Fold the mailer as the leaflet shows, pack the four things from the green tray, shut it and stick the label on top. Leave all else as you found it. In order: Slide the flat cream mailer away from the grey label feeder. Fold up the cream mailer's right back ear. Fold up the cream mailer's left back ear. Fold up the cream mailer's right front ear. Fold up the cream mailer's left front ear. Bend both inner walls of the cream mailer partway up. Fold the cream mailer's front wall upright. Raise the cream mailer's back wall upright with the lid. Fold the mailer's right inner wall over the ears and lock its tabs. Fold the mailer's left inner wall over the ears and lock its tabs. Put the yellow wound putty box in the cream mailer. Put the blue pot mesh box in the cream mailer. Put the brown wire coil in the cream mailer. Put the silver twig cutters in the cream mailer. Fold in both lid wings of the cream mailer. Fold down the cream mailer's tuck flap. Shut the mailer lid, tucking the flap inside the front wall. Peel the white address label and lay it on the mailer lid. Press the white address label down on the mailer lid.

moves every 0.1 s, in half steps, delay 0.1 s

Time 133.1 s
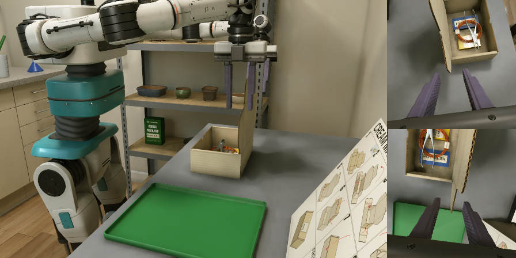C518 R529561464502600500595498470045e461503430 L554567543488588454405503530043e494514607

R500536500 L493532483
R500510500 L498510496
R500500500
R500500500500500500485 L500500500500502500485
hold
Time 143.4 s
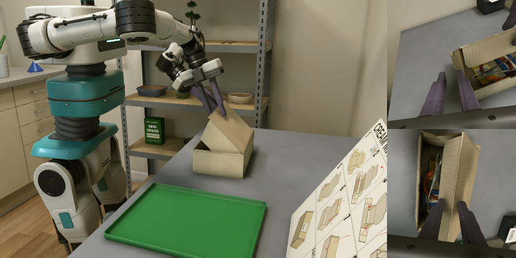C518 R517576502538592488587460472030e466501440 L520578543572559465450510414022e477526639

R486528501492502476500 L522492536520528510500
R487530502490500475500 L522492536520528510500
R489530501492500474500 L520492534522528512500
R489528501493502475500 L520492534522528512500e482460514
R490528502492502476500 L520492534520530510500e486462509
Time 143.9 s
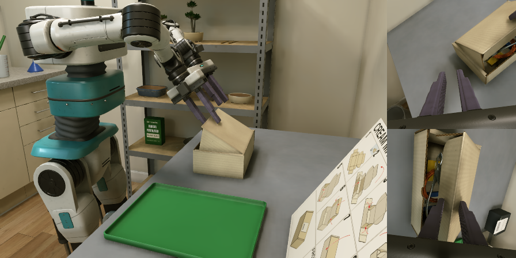C518 R514583503560578481574438476030e468504445 L525576553556573461428519433022e467513650

R492530500492500476500 L520492537520530510500e492472503
R493522502495500482525 L514496529517522508500
L505500512510510504500
L501500501
R500502500500500500500
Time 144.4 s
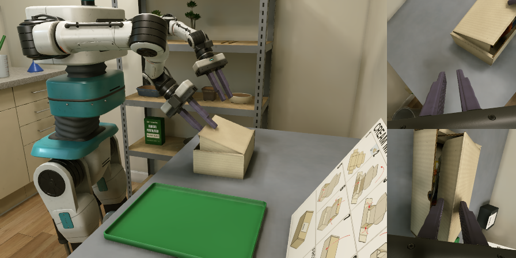C518 R512588503571567477564426479042e471509452 L529574560543582462416522451022e465507651

hold
hold
hold
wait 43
R499504499503500508500
R493504502505500521500
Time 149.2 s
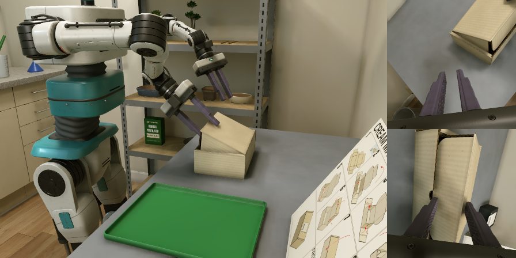C518 R512588503571567477564426480055e471509452 L529574560544582462416522451022e466507651

R489504503509500529500e492482476
R486504504512500532500
R485508505512500532500
R485512505512500532500
R488516505512500532500
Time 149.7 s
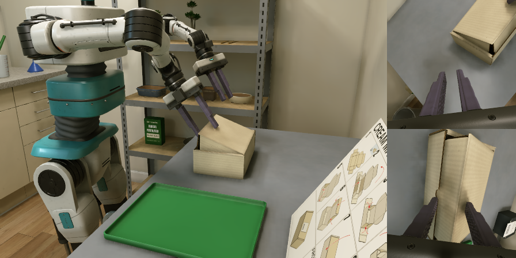C518 R509589504552584483580445475056e469506445 L529574560544582462416522451022e466507651

R488518505510500533500
R489518503509500532500
R489518503510500531500
R492520503510500528500
R492524503508500524500
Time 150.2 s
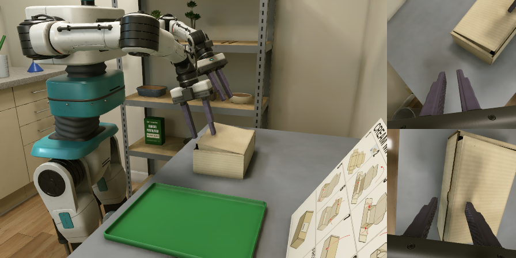C518 R506593505525597492592474471056e468509441 L529574560544582462416522451022e466506651

R494520503506500514500
R497512500
hold
hold
R507464490497500497479e497470494
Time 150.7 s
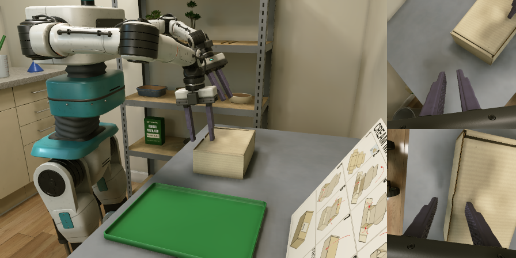C518 R504597506514599497594486470055e467513440 L529574560544582462416522451022e466506651

R519430476495500490500
R541438451492502476500
R559468426487502464500
R567484415485502460500
R569484414487502458500
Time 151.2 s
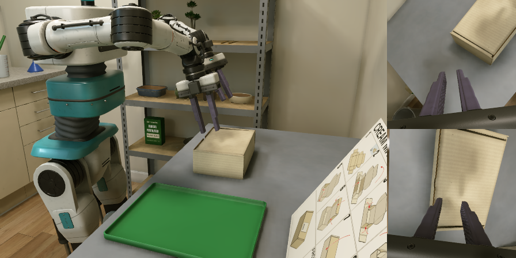C518 R512586496530595490590469471034e464505435 L529574560544582462416522451022e466507651

R569484414485500457500
R567482415485500457500e476500464
R565484416485502460500e479506470
R567486417485502460500e479512470
R571492419487500461500
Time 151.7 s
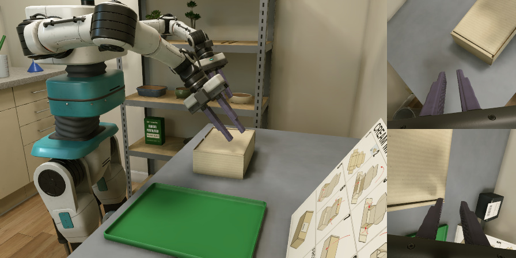C518 R531581472563574478570433476034e457504424 L529574560544582462416522451022e466506651

R573496423488500462500
R573504426488502465500
R574512430488502468500e500540500 Le500500500
R576520437489500471500e506540508
R575526441490500472500e511548518
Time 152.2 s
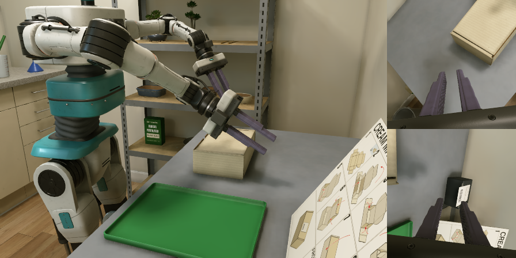C518 R549581453582549471546413484034e454513420 L529574560544582462416522451022e466507651

R576530442492500476500
R571528448493500478500
R542520468496500486500
hold
hold
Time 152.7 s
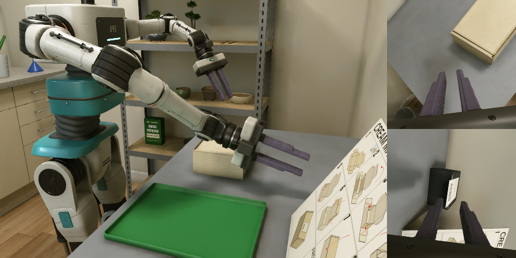C518 R568588437591527468525404491034e457526425 L529574560544582462416522451022e466506651

hold
R528514490498500496490 L500496500
R554530479497500492485
R557532479498500493500
R553522480498500496500 L500500500
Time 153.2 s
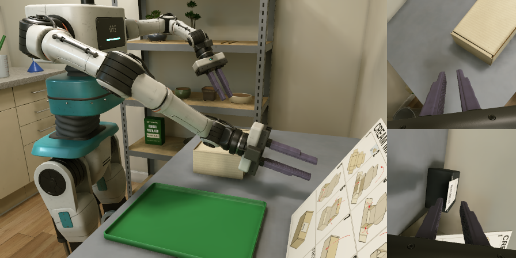C518 R574591435592523467522403492034e459531430 L529574560544582462416522451022e466506651

R550512483
R543508485
R525502490
R508500497
hold
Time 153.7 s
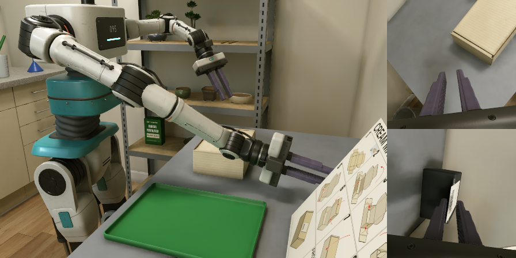C518 R586595431592521467520402493019e463538441 L529574560544582462416522451022e466506651

R500500500500500500480
hold
hold
hold
R497500500
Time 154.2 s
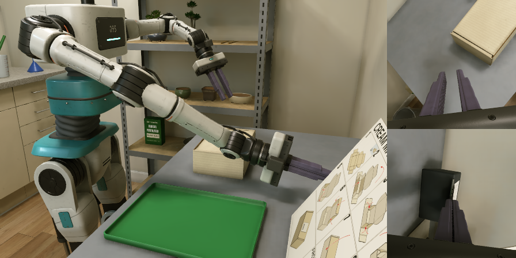C518 R586594431592521467520402493000e463538442 L529574560544582462416522451022e466506651

R493486502
R483466507e498464463
R461454513e489448444
R446452518e481448437
R437456522e473454440
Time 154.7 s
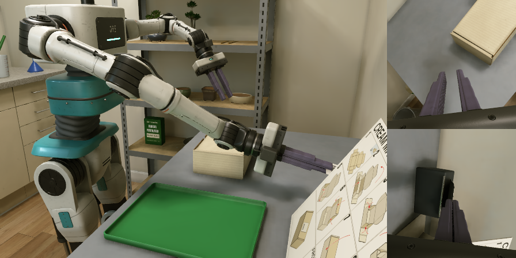C518 R580587433592521467520402493000e461531434 L529573560544582462416522451022e466506651

R442458520e475462450
R464472513e484476472
R488490505
hold
hold
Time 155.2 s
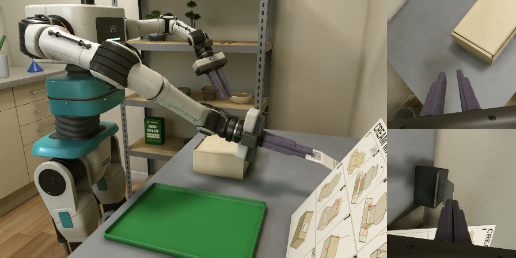C518 R570580436592521467520402493000e457523424 L529573560544582462416522451022e466506651

hold
hold
R503502500
R503504500
hold
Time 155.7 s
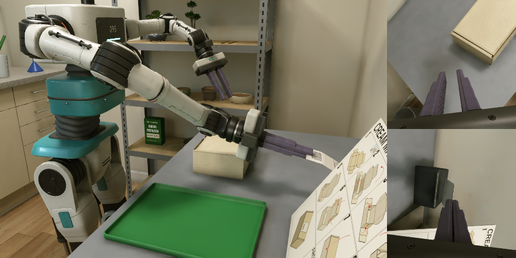C518 R571580436592521467520402493000e457523424 L529574560544582462416522451022e466506651

hold
R470490527 L502504477507510504505
R442478555500498500500 L505506456515522508500
R433474566500498503500e491478486 L506506446519524509500
R433476566e497478492 L504506447519524509500
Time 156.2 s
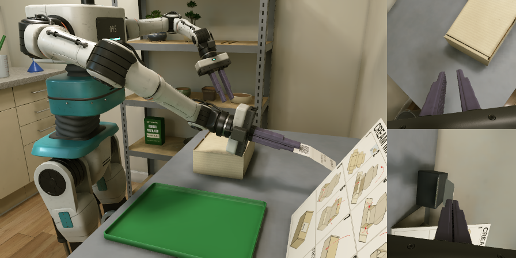C518 R563577444592522468520402493000e455522422 L530575553536586464410522461022e471504646

R433480569e503490503 L505506450519524509500
R434486573501500501500e508500510 L505508450519524509500
R436490574e512504516 L504508447519524509500
R436496574499498501500e517510523 L504508447517524508500
R439502577499498501500e521516533 L505506450517524508500
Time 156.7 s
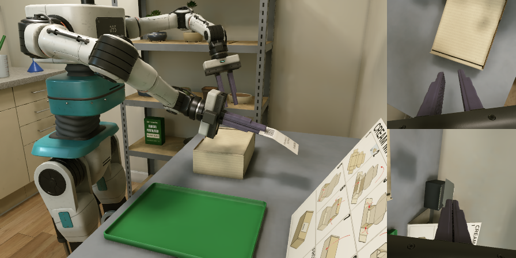C518 R545573463592523469522403492000e456520423 L531577539521594474403518487027e486500627

R440504578501500501500e525522541 L506506452517524508500
R440506578501500501500e526526548 L507504450517524508500
R440508578 L505506450519524509500
R443508578 L505506450519524509500
R443510578500498503500 L506506452517524508500
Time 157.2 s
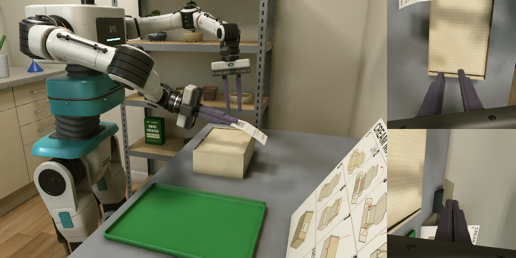C518 R528574484592525470523403492000e463526434 L532578525508599487401509512027e494499603

R442510579 L507504450517524508500
R446510572e516530571 L506504454517522508500
R467506543 L504502471510514504500
R489502515
hold
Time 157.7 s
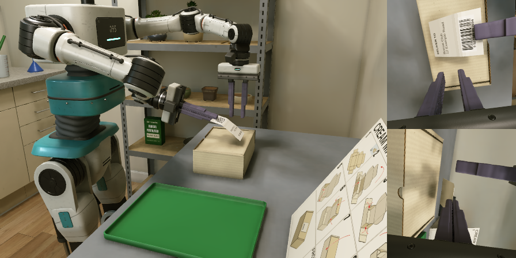C518 R516576501592526471525403492000e467534451 L534579515500600499405500530027e495502579

hold
hold
hold
L500502500
L500504500
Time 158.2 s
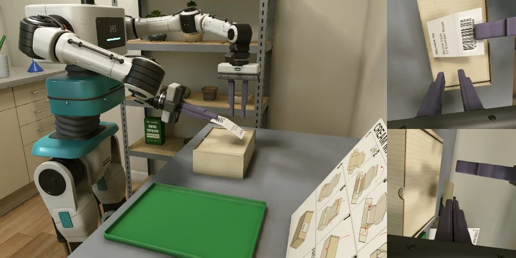C518 R516577501592526471525403492000e467534451 L534579515500600499405501530027e495502580

hold
hold
hold
R499524499500500503500 L493504475
R497548500502500504500 L486508450e492502452
R494552500503500506500 L481514440
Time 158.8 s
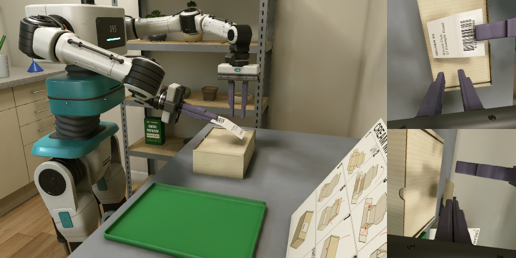C518 R516578501592527471525404492000e467535451 L533580513501600499405501530027e495503578

R493544502503500508500 L483518444
R492538503503500508500 L480524447
R490534502503500508500 L483528450
R493520502 L490542469
R499508501500500503500 L498552490
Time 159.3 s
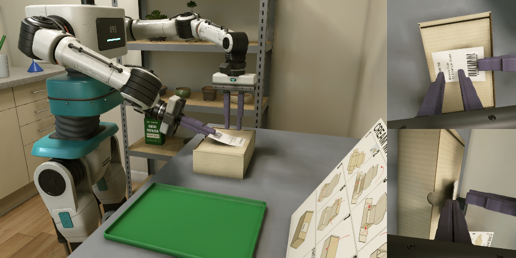C518 R513590501590533472532406490000e465542451 L528586498500600499405500530027e492507563

L500544500
L500530500
L500520500
R500498500500500500512 L500518500
R500494500 L500516500
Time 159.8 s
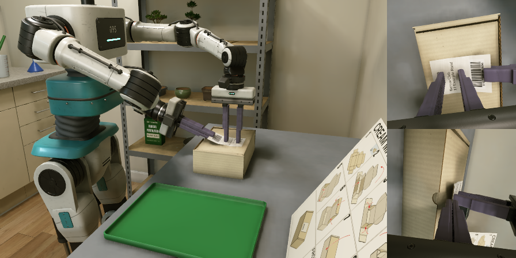C518 R513592501589535472533406490000e465542451 L528595497500600499405501530028e491513561

L500516500
hold
hold
hold
R499502499
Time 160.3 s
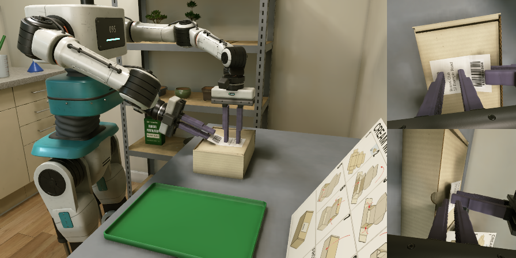C518 R513591502589535472533406489012e465542451 L528595497501600499405501530027e491513561

R482496502e502498507
R464490510500498500500e486526501
R459488492e452568467
R463492442498502496500e446552432
R470494408498502493500e456508414 L490500505
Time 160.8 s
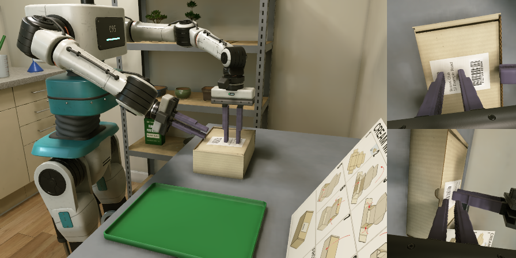C518 R506589502590535472533406490012e460549449 L528595497501600499405501530027e491513561

R472496399498500493500e446498402 L469472510e512464532
R472494399e422504395 L454462515
R471492401498500496500e404504394 L450488517
R482486400498500496540e404484403 L461522513
R501478401500500503540 L482530505
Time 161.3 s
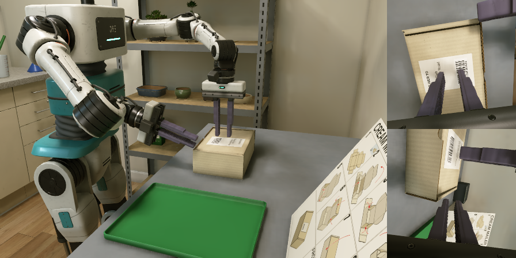C518 R498588476591530472529405491012e442550422 L520591499501600499405501530027e493507569

R515466406503500508540 L496524502
R522460410503502511540 L500518500
R527460411502502513540 L500512500
R529460411504500514540
R523468429505500510540 L500514500499500499500
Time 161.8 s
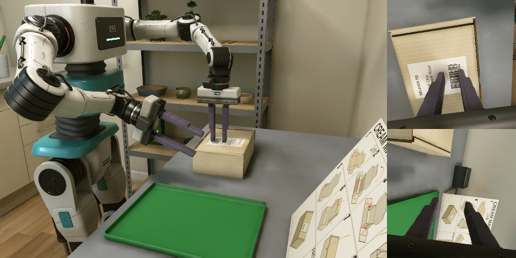C518 R502579450588537472536407489052e421531400 L517595500501600499405501530027e494509569

R512484465503500506540 L500514500497500492500
R505496491500500503540 L500512500497500489500
R501500499500500500536
R501502499 L499514501499500499500
hold
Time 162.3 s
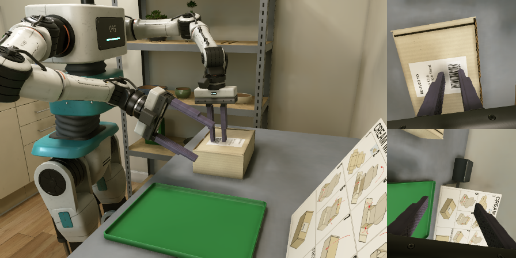C518 R505574441586543473541410487097e412523396 L517595500507600497405508530027e494507572

L500514500
hold
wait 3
R501502499
R503504497
hold
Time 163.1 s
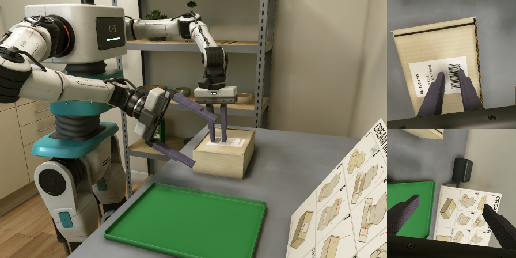C518 R505574441586542473540409487128e412524396 L517595500507600497405508530027e494507572

hold
R501500501
L499510501500500500540
L500478508500500500540
L502442521500500500540
L508432551500500500540e504452555
L511454580500500503540e505462578
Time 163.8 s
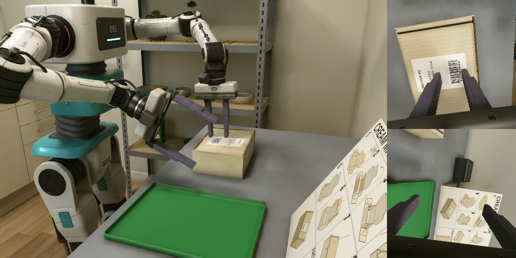C518 R505575440586543473541410487128e412524396 L518590502507600497405508530052e495504575

L515470594502500504540e502476591
L513474596502500504540e499482588
L513472596502500504540e493486585
L513472596503500506540e489486581
L513474596503500506522e484486577
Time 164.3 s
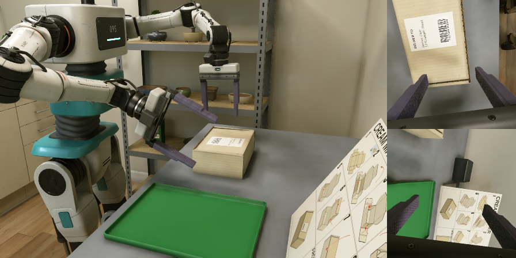C518 R505574441586543473540409487128e412524396 L521580524505600497405506530095e494496598

L513476596e480488576
L513474596502500504500e477492573
L512474591502500504500e475494566
L509484559
L502496521501500501500
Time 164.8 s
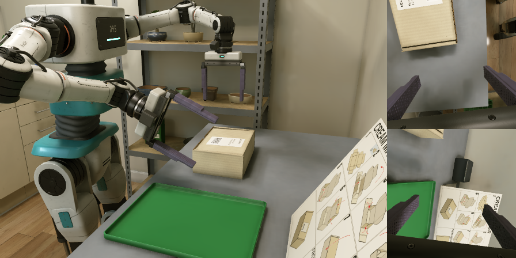C518 R505574441586543473540409487128e412524396 L524572552501600498405502530128e488494619

hold
hold
hold
L500500500
hold
R499498501
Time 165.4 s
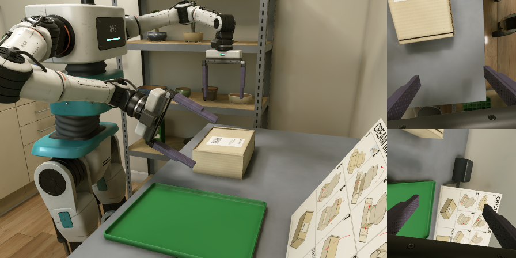C518 R505575441586543473540410487128e412524396 L525572555500600499405501530128e488494621

hold
hold
hold
hold
hold
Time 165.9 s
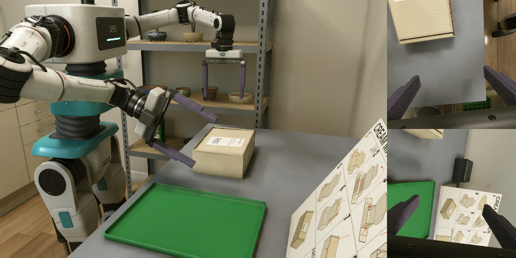C518 R505574441586543473540410487128e412524396 L525572555501600499405501530128e488494621

hold
hold
hold
hold
hold
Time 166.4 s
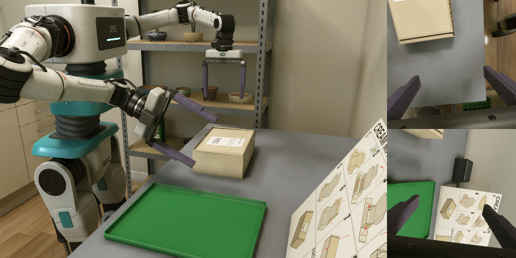C518 R505574441586543473540409487128e412524396 L525572555501600499405501530128e488494621

done
